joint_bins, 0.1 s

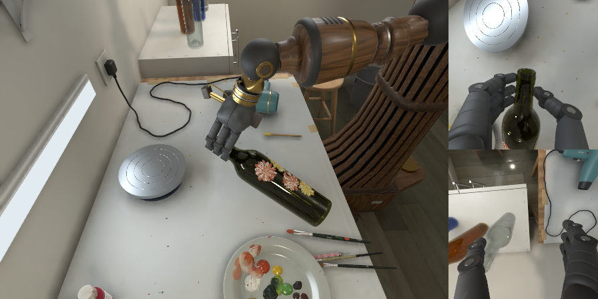R joints 52 0 60 0 -113 -90, 699 -237 314, 0 0 -100, 0 100 0, 126, tips 0 -75 145, 23 74 147, 0 74 147, -23 74 147. L joints 20 18 66 17 -68 50, 630 403 67, 33 3 -95, -51 -84 -20, 28, tips 0 25 144, 23 -19 146, 0 -20 146, -23 -21 146. Torso joints 930. Camera 625 838 516, 1 -69 -73, -100 2 -3

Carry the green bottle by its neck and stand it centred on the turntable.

128 128 128 128 128 128 255 128 128 128 128 128 128 128 128 128 128 128 128 124 137 136 150 128 126 26 128 128 128 128 128 128 128 128 128 128 128 128 128
